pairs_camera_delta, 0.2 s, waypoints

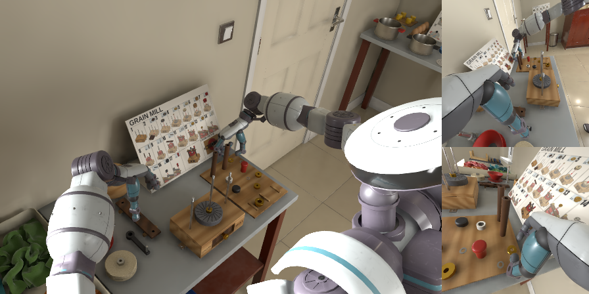R 40 40 1820, -1 93 37, -97 8 -24, 24, tips 24 28 133, 25 89 135, 9 54 93. L -233 161 1297, 20 79 58, -28 61 -74, 113, tips 21 9 153, 30 -124 154, 5 -125 155. Base. Camera 1992, 11 -75 -65

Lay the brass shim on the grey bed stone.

R: position x=+0 y=+2 z=+0 grip=+1 thumb thumb_x=+0 thumb_y=+0 thumb_z=-1 index index_x=+0 index_y=+0 index_z=+0 middle middle_x=+0 middle_y=+0 middle_z=+0 | L: position x=+0 y=+0 z=+0 rotation rx=-0.1 ry=-0.1 rz=+0.0 thumb thumb_x=+0 thumb_y=+0 thumb_z=+0 index index_x=+0 index_y=+0 index_z=+0 middle middle_x=+0 middle_y=-1 middle_z=+0 | base forward=+0 left=+0 turn_left=+0.0
